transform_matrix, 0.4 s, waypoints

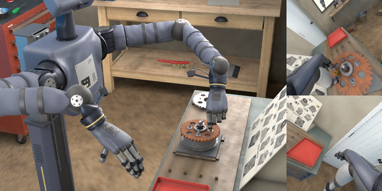R 468 -396 1105, 0 0 -100, 100 0 0, 96, tips 15 -12 123, 21 106 124, 4 106 125, -13 107 122, -28 104 102. L 587 87 972, 0 1 -100, -22 98 1, 9, tips 16 -30 124, 16 -63 126, 6 -45 63, -10 -42 56, -22 -41 51. Base. Camera 938 -1208 1826, -38 79 -48, 91 42 -4
right matrix: -0.001 1.000 0.000 0.468 1.000 0.001 0.000 -0.396 0.000 0.000 -1.000 1.105; gripper: 0.096; thumb: 0.015 -0.012 0.123; index: 0.021 0.106 0.124; middle: 0.004 0.106 0.125; ring: -0.013 0.107 0.122; little: -0.028 0.104 0.102
left matrix: -0.975 -0.222 0.003 0.587 -0.222 0.975 0.011 0.087 -0.006 0.010 -1.000 0.972; gripper: 0.009; thumb: 0.016 -0.030 0.124; index: 0.016 -0.063 0.126; middle: 0.006 -0.045 0.063; ring: -0.010 -0.042 0.056; little: -0.022 -0.041 0.051
base: 0.000 0.000 0.000

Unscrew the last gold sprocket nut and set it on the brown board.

right matrix: -0.001 1.000 -0.001 0.468 1.000 0.001 0.001 -0.396 0.001 -0.001 -1.000 1.105
left matrix: -0.838 0.545 0.009 0.587 0.545 0.838 0.012 0.086 -0.001 0.015 -1.000 0.972; gripper: 0.010; index: 0.015 -0.063 0.125; middle: 0.006 -0.045 0.068; ring: -0.010 -0.041 0.060; little: -0.021 -0.039 0.055
